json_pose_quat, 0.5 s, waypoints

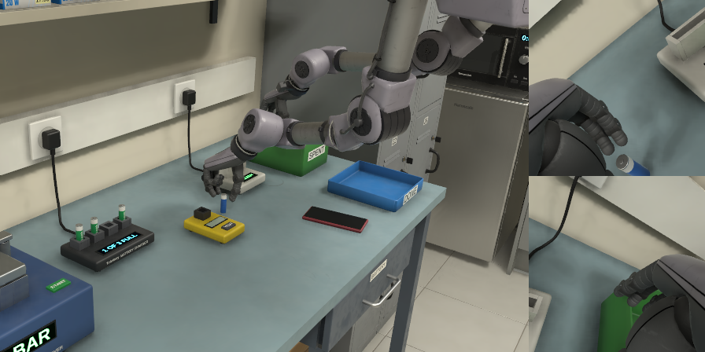R 623 1 144, 0 0 -100, 100 0 0, 96, tips 15 -12 123, 26 105 124, 5 106 125, -16 106 122, -40 102 103. L 500 244 53, -1 0 -100, -95 -32 1, 34, tips 15 -23 124, 23 -72 125, 5 -72 125, -11 -40 66, -27 -37 60. Base. Camera -642 1058 692, 71 -58 -39, -61 -79 7
{"right": {"position": [0.623, 0.001, 0.144], "rotation": [0.000, 0.707, 0.707, 0.000], "gripper": 0.096, "thumb": [0.015, -0.012, 0.123], "index": [0.026, 0.105, 0.124], "middle": [0.005, 0.106, 0.125], "ring": [-0.016, 0.106, 0.122], "little": [-0.040, 0.102, 0.103]}, "left": {"position": [0.500, 0.244, 0.053], "rotation": [0.003, 0.814, -0.581, -0.002], "gripper": 0.034, "thumb": [0.015, -0.023, 0.124], "index": [0.023, -0.072, 0.125], "middle": [0.005, -0.072, 0.125], "ring": [-0.011, -0.040, 0.066], "little": [-0.027, -0.037, 0.060]}, "base": [0.000, 0.000, 0.000]}

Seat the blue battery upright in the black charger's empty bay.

{"left": {"position": [0.499, 0.243, 0.041], "gripper": 0.031, "thumb": [0.015, -0.024, 0.125], "index": [0.022, -0.070, 0.125], "middle": [0.005, -0.070, 0.125], "little": [-0.027, -0.037, 0.059]}}
